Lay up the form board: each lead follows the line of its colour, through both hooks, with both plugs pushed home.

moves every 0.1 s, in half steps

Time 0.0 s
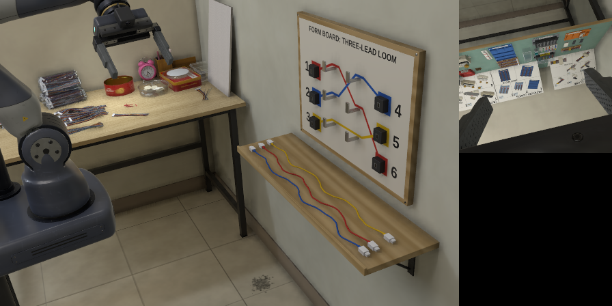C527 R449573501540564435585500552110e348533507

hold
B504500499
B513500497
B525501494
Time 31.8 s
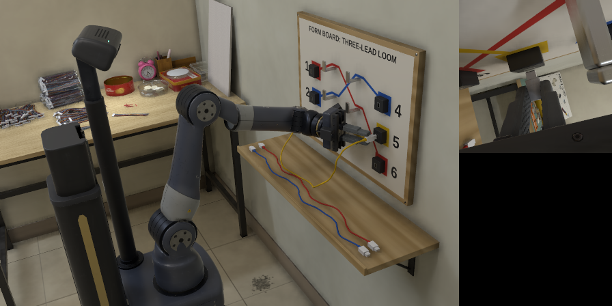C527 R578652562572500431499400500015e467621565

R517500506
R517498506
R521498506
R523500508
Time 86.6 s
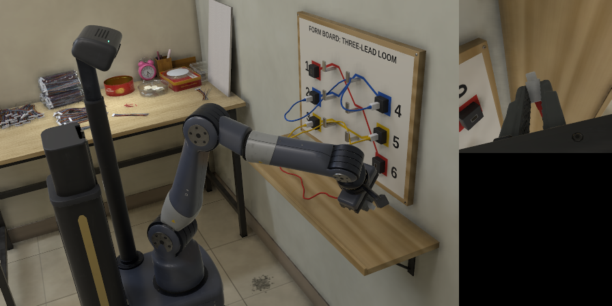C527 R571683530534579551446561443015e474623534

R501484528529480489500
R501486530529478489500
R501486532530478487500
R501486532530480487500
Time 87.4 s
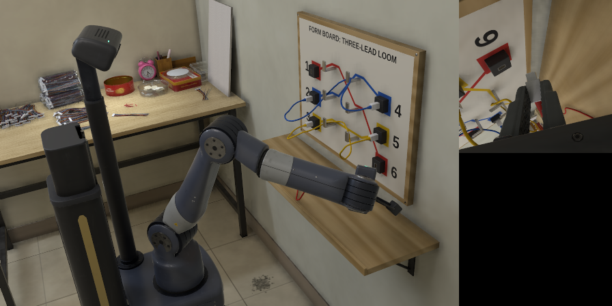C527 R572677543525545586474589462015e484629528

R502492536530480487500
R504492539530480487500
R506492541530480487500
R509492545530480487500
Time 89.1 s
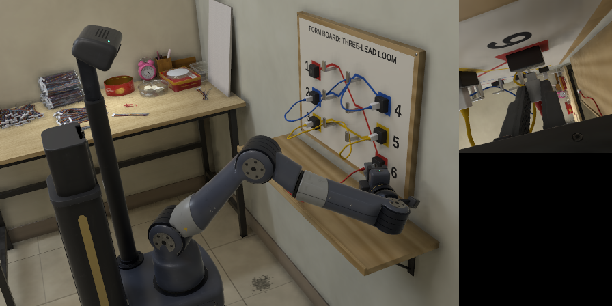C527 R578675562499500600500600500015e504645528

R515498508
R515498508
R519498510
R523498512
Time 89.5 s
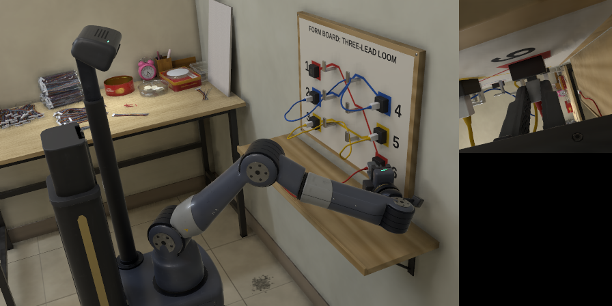C527 R581675563498500600500600500015e506647528

R517498510
hold
hold
R506498505
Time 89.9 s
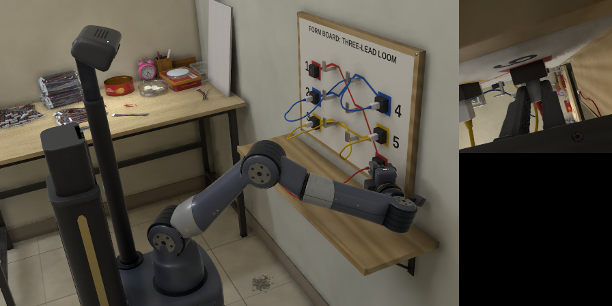C527 R581675563497500600500600500015e507648528

R498498502
R496498502
R496498502500502500515
hold
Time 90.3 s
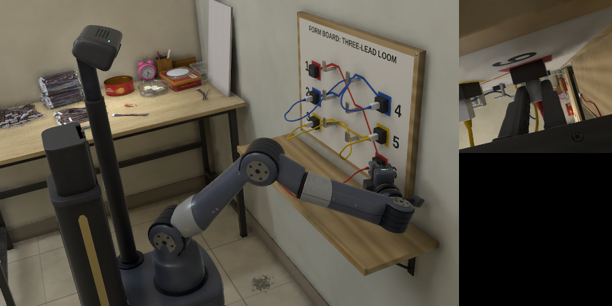C527 R581675563500500600500600500016e506647529

hold
hold
R498498496
R493498473
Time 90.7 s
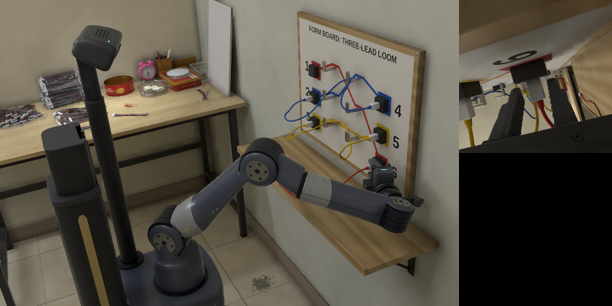C527 R581674563500500600500600500030e506646529

R483500452496500498500
R455500445489498487500
R429498450482496478500
R413498467477494473500
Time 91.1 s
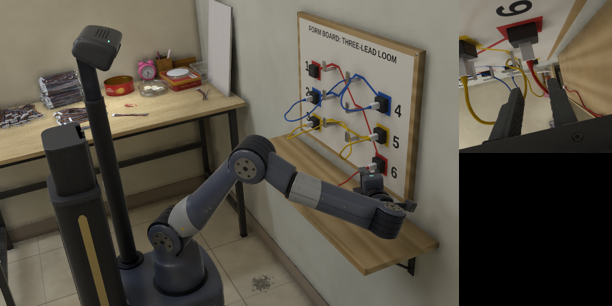C527 R570675552499509600511599491030e500642525

R407500482475492473500
R409502505475488473500
R409502523475484471500
R415504541479480474500
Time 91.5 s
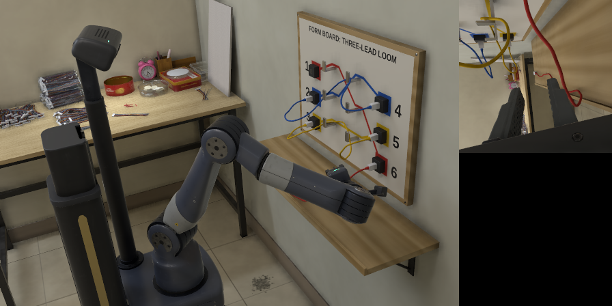C527 R551675554494528596532591475030e485630529

R422504554478478476500
R429506567480476476500
R432506575481474474500
R437508580482474476500
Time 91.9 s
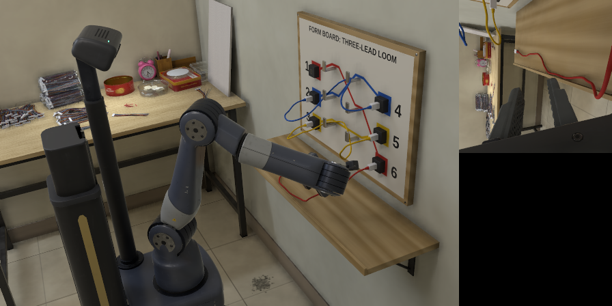C527 R536677569485543589553579471030e472622539

R441510582482474476500
R443512587484474476500
R445512589484474476500
R447514589484474476500
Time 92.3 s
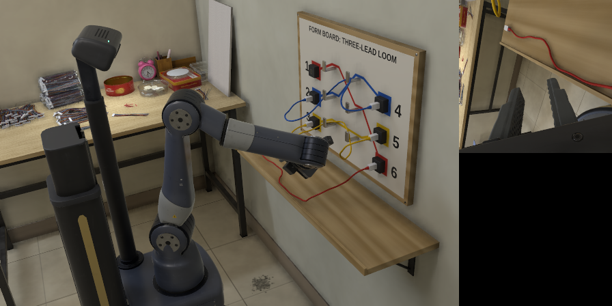C527 R524680588477557579572565474030e460617547

R451514589484474476500
R455516588487476474500
R456516590489476475500
R458516590489476475500
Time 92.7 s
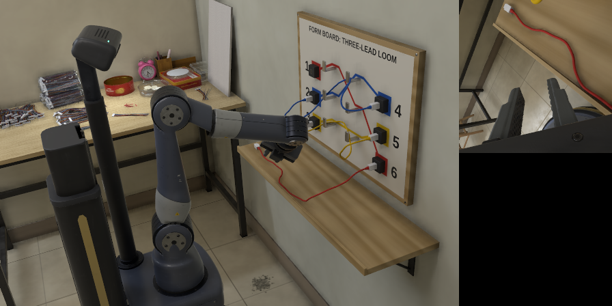C527 R515683606475568569585550482030e451616551

R462516591489476473500
R466518593489476473500
R472518594491476473500
R478518598491474473500
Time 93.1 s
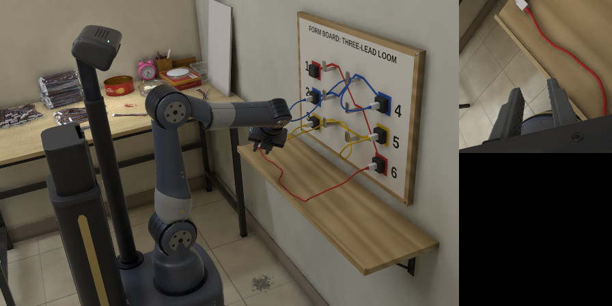C527 R507688628479579557596527497030e449616554

R484518599493474473500
R489520601493474475500
R495524602491472475500
R502526601490472477500
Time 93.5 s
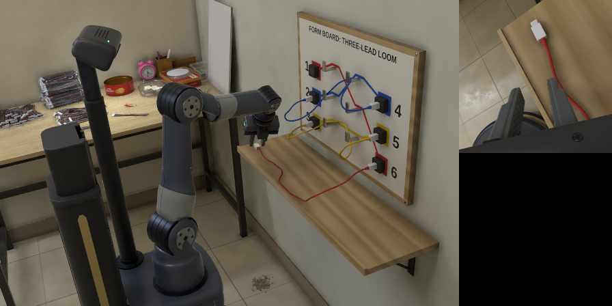C527 R505693650484587547598509517030e456618564

R506526597492474481500
R506522579493478485500
R506516557495484487500
R503508528497492494500
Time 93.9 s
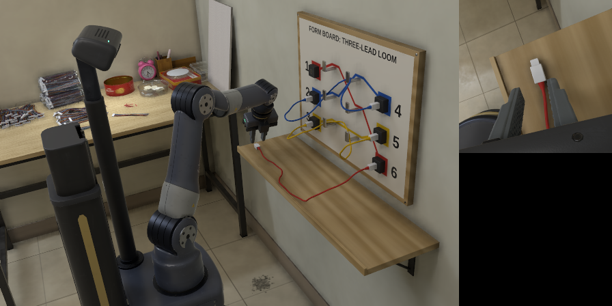C527 R506697666487591540595500531030e463623578

R501502508
R500498498502500500500
hold
hold
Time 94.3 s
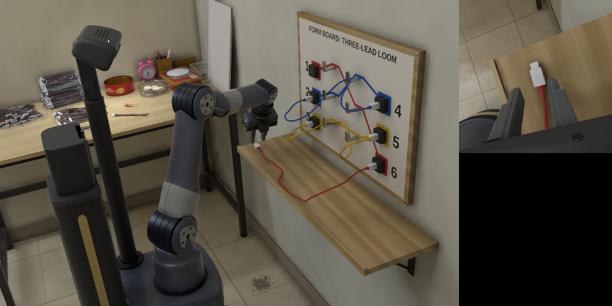C527 R506697666487591540595500531030e463623579

hold
hold
R502498496
hold
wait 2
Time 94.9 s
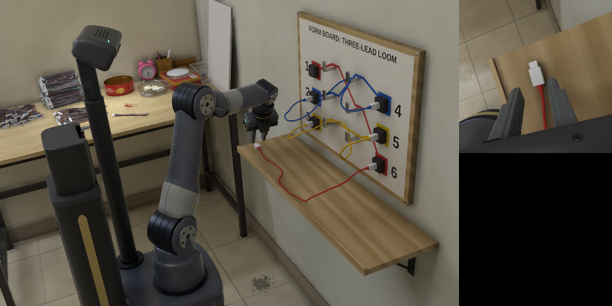C527 R506697666487591540595500531030e463623579

R497518508500498498500
R496538518500498496500
R494540517
R495530514
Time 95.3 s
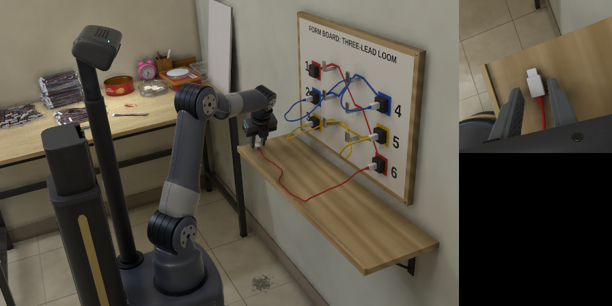C527 R506704669488591540595499532030e465625582

R497516506
hold
hold
R500498498500500500470
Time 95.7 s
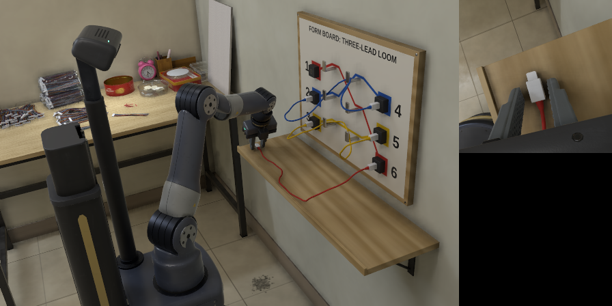C527 R505706670488591540595498532029e465625583

hold
hold
hold
hold
hold
